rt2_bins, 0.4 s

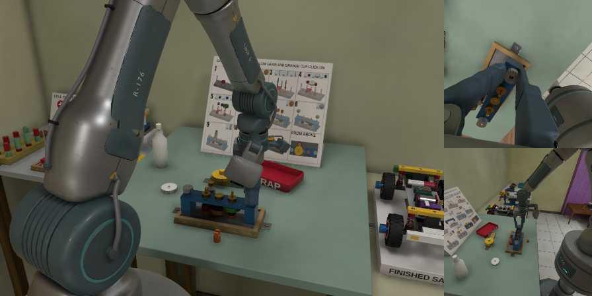R 393 -287 89, 0 0 -100, -99 12 0, 24. Base. Camera -412 -162 579, 91 -6 -40, -7 -100 0

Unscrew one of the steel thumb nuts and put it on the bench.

0 128 128 135 128 128 128 194 128 128 128
